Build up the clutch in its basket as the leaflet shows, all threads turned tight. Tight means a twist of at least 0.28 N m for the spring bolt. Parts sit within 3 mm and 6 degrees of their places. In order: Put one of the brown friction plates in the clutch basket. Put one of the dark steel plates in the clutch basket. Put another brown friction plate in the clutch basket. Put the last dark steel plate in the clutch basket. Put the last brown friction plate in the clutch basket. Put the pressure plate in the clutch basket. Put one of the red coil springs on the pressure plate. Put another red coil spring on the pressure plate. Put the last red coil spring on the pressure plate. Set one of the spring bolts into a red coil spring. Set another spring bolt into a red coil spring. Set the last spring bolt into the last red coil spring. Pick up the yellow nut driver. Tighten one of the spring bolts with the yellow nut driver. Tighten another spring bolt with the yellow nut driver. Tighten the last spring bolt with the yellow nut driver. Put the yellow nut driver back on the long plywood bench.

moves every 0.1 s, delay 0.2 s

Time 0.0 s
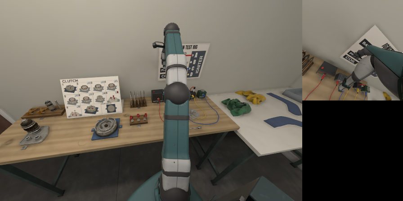C537 R523558429500600500504500600096t515488623i521606624m504606625e523551323 E468537

hold
B500500502
B500500508
B500500518
B500500527
R499500500 B500500535
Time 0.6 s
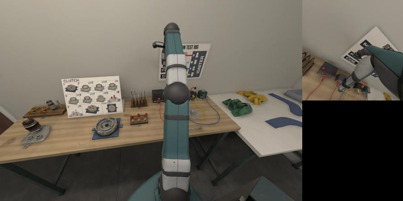C537 R523558429500600500504500600096t515488623i521606624m504606625e523551323 E468537

R499500500 B500500542
B500500550
B500500557
B500500563
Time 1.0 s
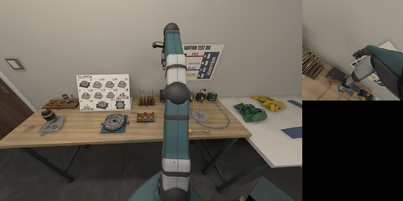C537 R523558429500600500504500600096t515488623i521606624m504606625e523551324 E468537

R499500500 B500500568
B500500572
B500500576
B500500579
